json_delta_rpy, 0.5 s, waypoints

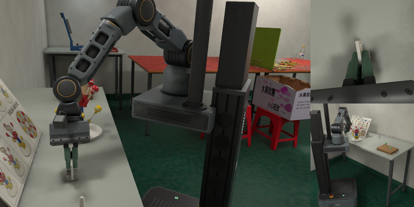R 133 584 44, -34 37 -87, 74 67 -1, 4. Base. Camera -281 1031 394, 38 -88 -30, -91 -41 5

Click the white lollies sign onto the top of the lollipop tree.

{"arm": {"position": {"x": 20.3, "y": -34.1, "z": 83.1}, "rotation": {"roll": 0.1, "pitch": -0.1, "yaw": 1.2}, "grip": 0.00}}
